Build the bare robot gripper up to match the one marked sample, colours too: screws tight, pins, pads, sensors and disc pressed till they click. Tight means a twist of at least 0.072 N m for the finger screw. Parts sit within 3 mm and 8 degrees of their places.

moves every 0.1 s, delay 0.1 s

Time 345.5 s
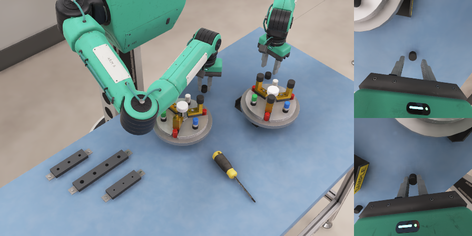C548 R525770525500600500400500506021e473717447 L588771549499600500435500576044e612690635

R484454467
R482454462
R482456460
R481460457
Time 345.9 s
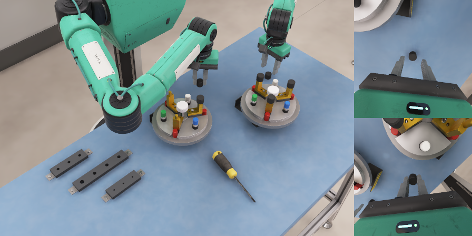C548 R520753513500600500400500506021e463708440 L588771549499600500435500576044e612690635

R479465454
R477472450
R477479448e446489487
R477488449 L499499500e500498496
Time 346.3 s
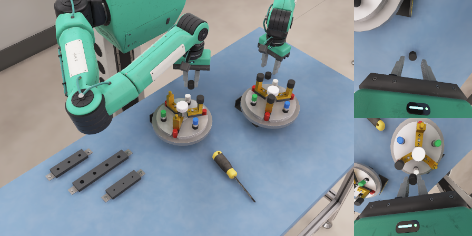C548 R510737490500600500400500506021e436699432 L588771549499600500434500576044e612690636

R479495453 Le501495498
R483504463
R487510473
R492512485
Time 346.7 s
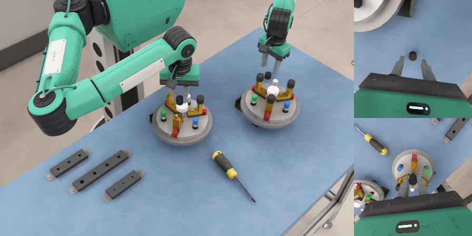C548 R502737471500600501400500506021e419699430 L588771549500600500435500576044e612689635

R497509493500500500500
R499505499
hold
hold
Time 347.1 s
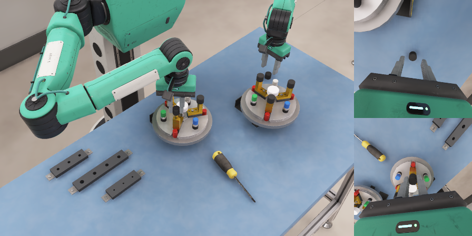C548 R501740468500600501400500506021e418701430 L588771549499600500435500576044e612689635

hold
R499501501
R499503501
R499504501
R499505501
